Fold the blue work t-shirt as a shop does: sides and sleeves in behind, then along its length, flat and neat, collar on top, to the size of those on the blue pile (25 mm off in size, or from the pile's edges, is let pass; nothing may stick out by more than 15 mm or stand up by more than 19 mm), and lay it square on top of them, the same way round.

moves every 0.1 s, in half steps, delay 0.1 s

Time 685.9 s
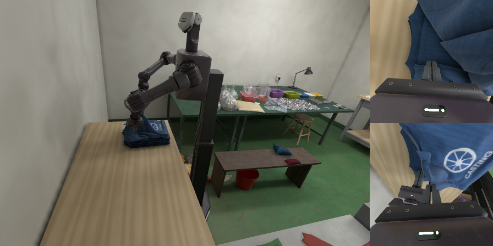C527 R434661578503589454586521546004e471566665 L424692559490596527593499538002e451594475

L500512506503504500500
L501506504503502500500
L501502499501502501500
hold
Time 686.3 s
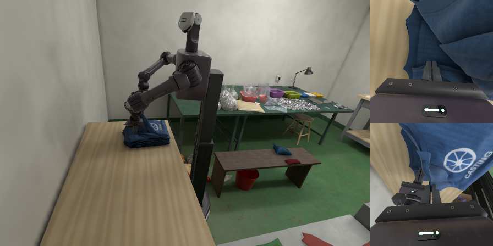C527 R434661578503589454586521546004e471566665 L423695561490595529594499535002e452595476

hold
hold
L504496499
L509494497501500501500
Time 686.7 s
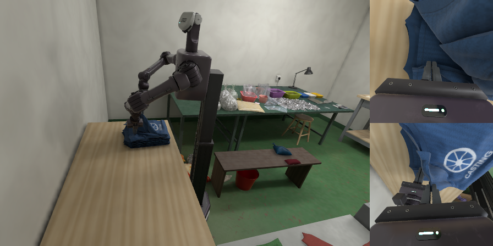C527 R434661578503589454586521546004e471567665 L424694561490595530594499534002e452595476

L511492495504500501500e497494489
L517490495
L518490496504500501500
L520494498507500502500
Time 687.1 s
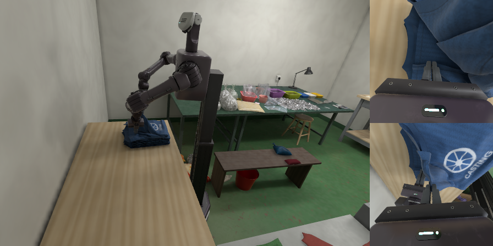C527 R434661578503589454586521546004e471567665 L426693560489594532594499535002e452594472

L520498500507500502500
L520500500506500503500
L518502502506500503500
L517504503506500500500
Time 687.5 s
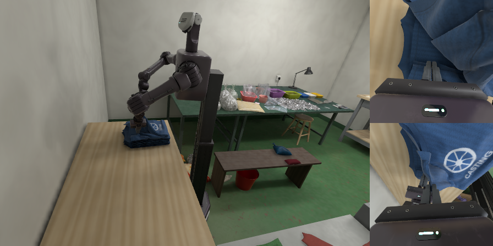C527 R434661578503589454586521546004e471567665 L430693561488592536594499535002e453596469

L513506502504500501500
L511504500
L508502500503500500500
hold
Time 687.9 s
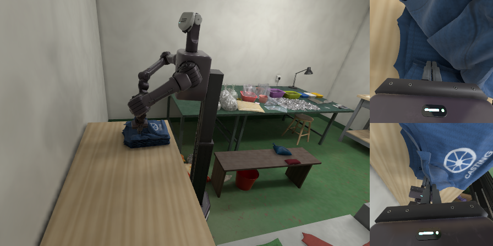C527 R434661578503589454586521546004e471567665 L432694561487591538594499535002e455597468

hold
hold
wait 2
L500498500497500500500
L496498501494502500500
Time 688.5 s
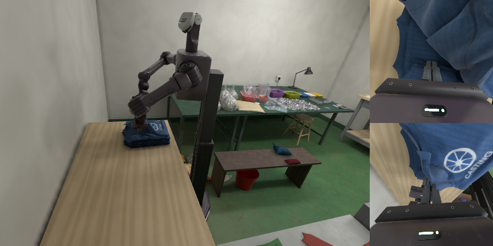C527 R434661578503589454586521546004e471567665 L432694561487592538594499535002e454597468

L494500503493502498500
L494502506489502497500
L494504506487502496500
L494504506487502496500
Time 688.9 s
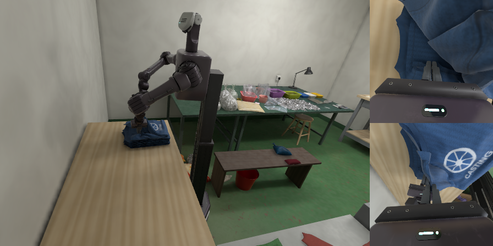C527 R434661578503589454586521546004e471567665 L430695563490595531594499533002e452596475

L494504503486500497500
L496506504486500497500
L497508503487500496500
L499508501489500497500
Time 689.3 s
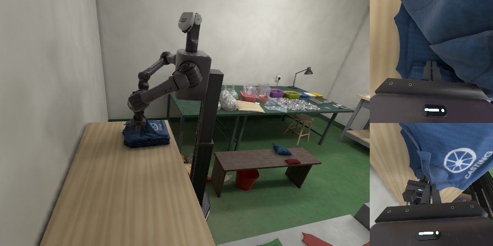C527 R434661578503589454586521546004e471567665 L429697564493597521594499533002e451596484

L500506500490500498500
L501504499493500498514
hold
hold
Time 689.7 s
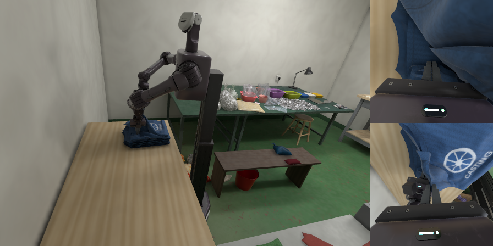C527 R434661578503589454586521546004e471567665 L428698564495599516594500533007e451596488

hold
L503500497500500500510
hold
L501500499501500501508
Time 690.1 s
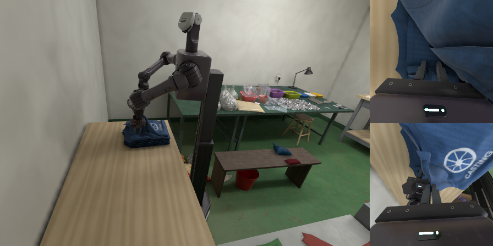C527 R434661578503589454586521546004e471567665 L428698564495599516594500533026e451596488

hold
L503498497500500500500
L503490497
L504480493
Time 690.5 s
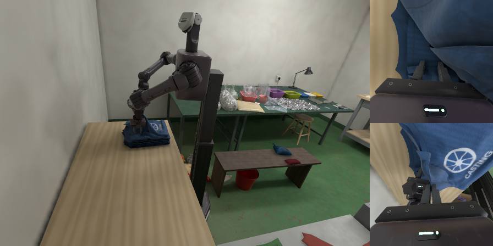C527 R434661578503589454586521546004e471567665 L428697564494599516594500533034e451596488

L512468486503500500500
L522460482504500501506e492482460
L537456475504498501500e494482453
L553454471504496501511
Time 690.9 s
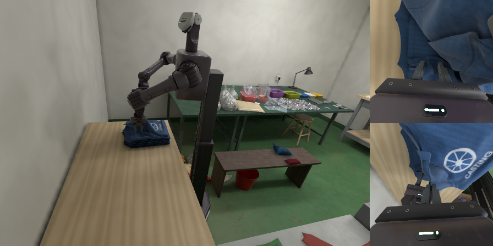C527 R434661578503589454586521546004e471567665 L433689560494598519594500534034e450593479

L559460471503496500500
L557468473501496499516
L547480477
L534488484
